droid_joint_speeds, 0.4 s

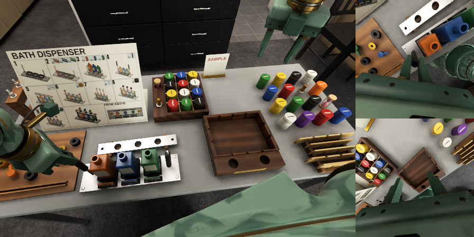R joints 132 78 -114 109 -121 118 -145, 415 -423 310, 1 1 -100, -71 -71 -1, 59. L joints 97 54 -105 126 99 -78 36, 405 180 159, 10 -18 -98, -87 -49 0, 16. Torso joints 311. Base. Head -22 55. Camera 143 -27 586, 53 -21 -82, -38 -93 0

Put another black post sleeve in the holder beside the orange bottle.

[0.01, 0.00, 0.00, 0.00, 0.00, 0.01, 0.00, 0.46, -0.20, -0.07, -0.13, -0.13, -0.34, 0.23, -0.05, 0.93, -0.003, 0.000, 0.000, 0.000, 0.00, 0.00]
